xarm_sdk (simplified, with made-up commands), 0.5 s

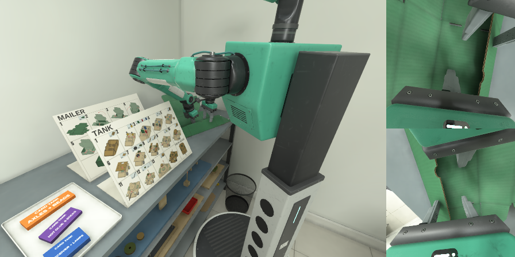R 580 -56 50, 4 3 -100, 98 21 5, 56. L 604 41 17, 9 -33 -94, -97 -23 -2, 0. Base. Camera -410 548 547, 80 -40 -45, -43 -90 3
right.set_servo_cartesian([579.5, -55.5, 50.2, 177.3, -1.2, 102.4])
right.set_gripper_position(432)
left.set_servo_cartesian([604.4, 40.6, 17.3, -179.0, -20.1, -77.0])
left.set_gripper_position(0)
base.move(0.0, 0.0, 0.0)

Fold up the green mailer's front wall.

right.set_servo_cartesian([562.5, -66.7, 63.5, 177.0, -0.6, 102.5])
right.set_gripper_position(424)
left.set_servo_cartesian([601.7, 40.3, 3.4, -179.7, -19.8, -76.9])
